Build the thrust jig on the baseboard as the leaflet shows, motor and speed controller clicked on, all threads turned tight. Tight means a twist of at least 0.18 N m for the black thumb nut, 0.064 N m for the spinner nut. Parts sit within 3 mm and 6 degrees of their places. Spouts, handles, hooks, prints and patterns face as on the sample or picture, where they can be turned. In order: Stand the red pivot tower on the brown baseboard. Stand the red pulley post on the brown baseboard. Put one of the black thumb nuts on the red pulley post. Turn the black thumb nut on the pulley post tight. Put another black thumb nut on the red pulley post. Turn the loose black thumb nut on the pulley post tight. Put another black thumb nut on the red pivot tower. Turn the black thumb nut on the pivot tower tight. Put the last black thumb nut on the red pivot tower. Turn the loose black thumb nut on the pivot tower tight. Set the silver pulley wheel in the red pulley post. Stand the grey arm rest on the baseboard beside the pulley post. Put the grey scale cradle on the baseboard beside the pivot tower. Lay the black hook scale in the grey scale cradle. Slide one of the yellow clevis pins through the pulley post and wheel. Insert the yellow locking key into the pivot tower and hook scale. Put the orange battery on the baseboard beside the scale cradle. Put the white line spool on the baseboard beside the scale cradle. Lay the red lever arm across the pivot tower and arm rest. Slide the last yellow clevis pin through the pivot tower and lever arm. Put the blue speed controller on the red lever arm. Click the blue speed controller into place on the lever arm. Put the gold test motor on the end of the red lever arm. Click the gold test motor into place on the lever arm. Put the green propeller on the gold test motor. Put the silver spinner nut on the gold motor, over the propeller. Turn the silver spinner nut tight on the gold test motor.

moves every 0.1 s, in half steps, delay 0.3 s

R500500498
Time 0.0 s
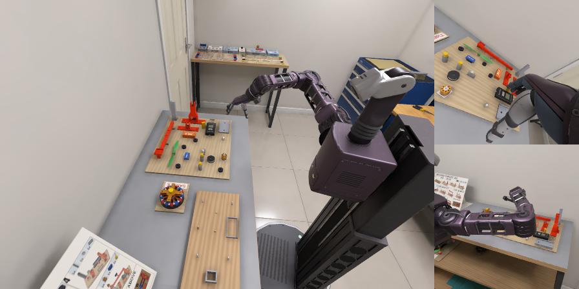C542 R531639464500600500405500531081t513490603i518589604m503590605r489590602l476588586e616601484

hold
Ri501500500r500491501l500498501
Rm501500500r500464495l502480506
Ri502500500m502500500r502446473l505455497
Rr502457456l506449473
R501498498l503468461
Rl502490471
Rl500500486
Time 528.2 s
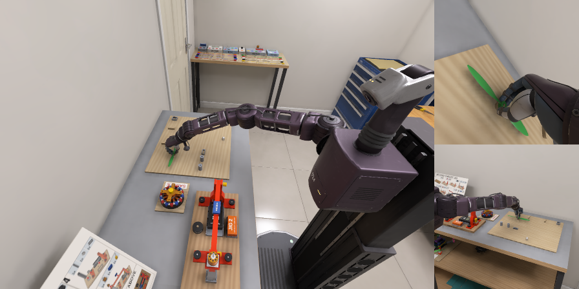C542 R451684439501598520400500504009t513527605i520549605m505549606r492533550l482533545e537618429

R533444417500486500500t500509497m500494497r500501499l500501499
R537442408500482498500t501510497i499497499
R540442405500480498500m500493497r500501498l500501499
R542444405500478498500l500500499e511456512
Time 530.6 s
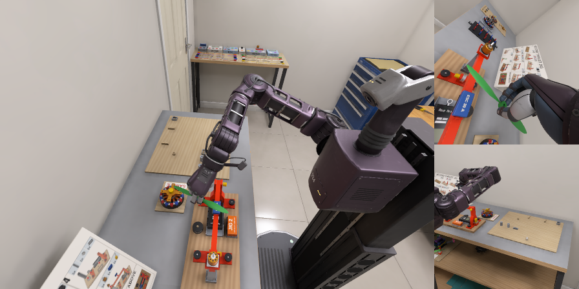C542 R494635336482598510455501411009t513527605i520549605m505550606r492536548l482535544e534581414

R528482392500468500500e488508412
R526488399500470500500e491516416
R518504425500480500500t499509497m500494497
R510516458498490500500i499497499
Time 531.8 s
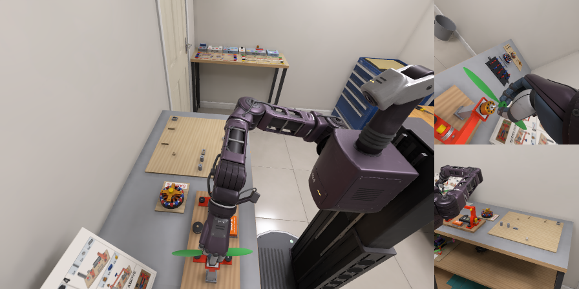C542 R503632298480598501494500400009t512528604i520549605m506550606r492536548l482535543e528587385

hold
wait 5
R506502499500508500500e500502500
R508506500500516500500e499506502
R508508500500516500500e499508502
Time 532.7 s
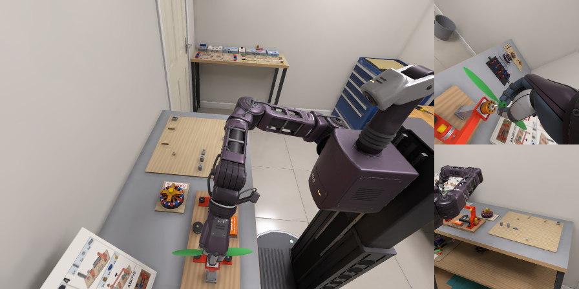C542 R503632299480598501494500400009t512528604i520549605m506550606r492536548l482535543e528587386

R504506499
R501506498
R503504497
R504506499t501510497m499492496
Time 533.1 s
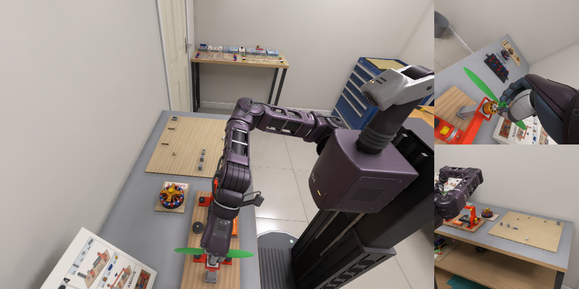C542 R504634299480598503485500401009t512528604i520549605m506550606r492536548l482535543e528588386

hold
R502504500
hold
hold
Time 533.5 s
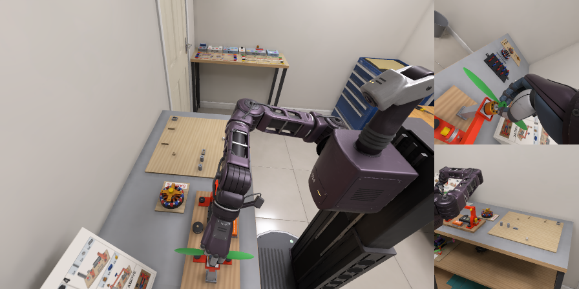C542 R505635299480598503485500401009t512528605i520549605m506549606r492536548l482535543e528589386

hold
Rt500507498i500499500m500494497
Rr500500501l500500501
hold
hold
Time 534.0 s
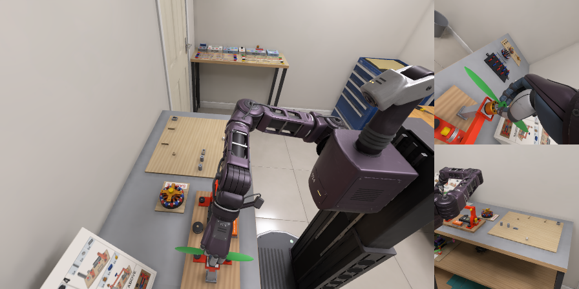C542 R504635299480598503485500401009t513528605i520549605m505549606r492536548l482535543e528589386

R502504500
R502508500
R502512500t500508498
R502512500t500509498
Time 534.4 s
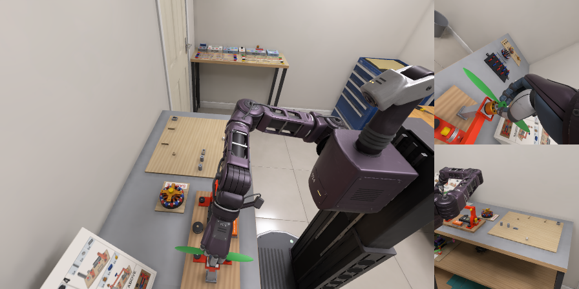C542 R504635299480598503485500401010t513527605i520549605m506549606r492536549l482535544e528589386

R502514500
R502512500i500498499
hold
hold
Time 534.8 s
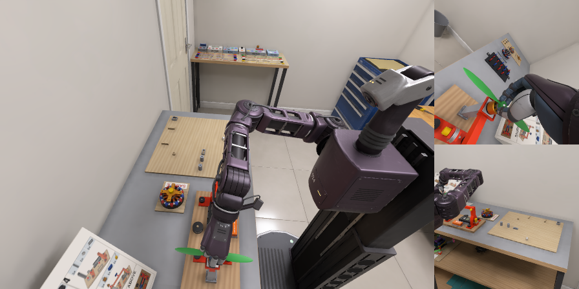C542 R504637299480598503485500401009t513527605i520549605m506549606r492536549l482535544e527590386

Rt500510497m499493497r500500499
Rl500500499
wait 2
Rt500505499i500499500m500496499
Rt500499500i500499500m501500500l500500501
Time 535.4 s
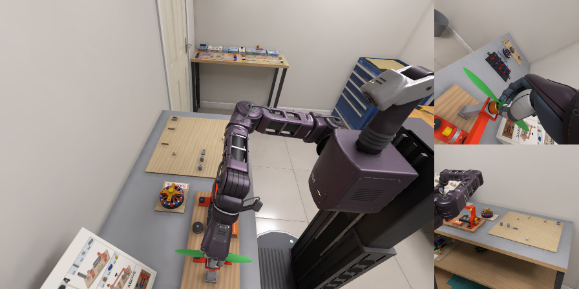C542 R504639299480598503485500401009t513528605i520549605m505550606r492536548l481535544e527591386

Rt500498500i500502500m500502500
Rt500496500i500505500m500504500
Rt500492499i500510500m499509499r500500501l500500501
Rt500494499r500498503l501499503
Rt500496500i500504501m500505500r500499505l500500503
Rt500499500i500501500m500501500l501499504
Rr500500502l501499502
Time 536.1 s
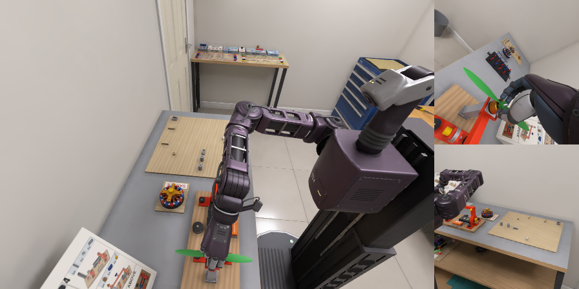C542 R504639299480598503485500401022t512522605i520556605m505556605r492535548l481535544e527591386

Rr500500502l501499502
Rl500499502
Rr500500502l500500501
Rl500500501
R502496500
R502480501r500500501
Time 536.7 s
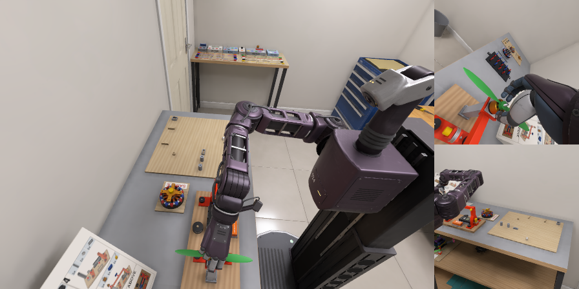C542 R504639299480598503485500401027t512520604i520558605m505559605r492534554l482533550e527591386

R504462509498502500500
R505456538498506499500
R507466570499512496500e507472568
R507490595499516496500e510480588
R507514601501518496500e511496594
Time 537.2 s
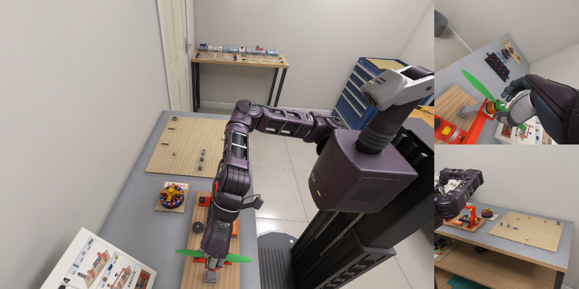C542 R504635299480598503485500401027t512520604i520558605m505559605r492534555l482533550e528589387

R507524587501514498500e512506580
R508520564501508498500e513502561
R507510535e509502535
R503502512502502500500
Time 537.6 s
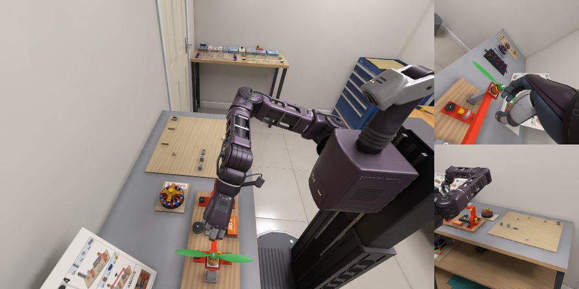C542 R506633316482598504475499403027t512520604i520558605m505559605r492534556l482533550e529586402

hold
R501500496
hold
R501496498
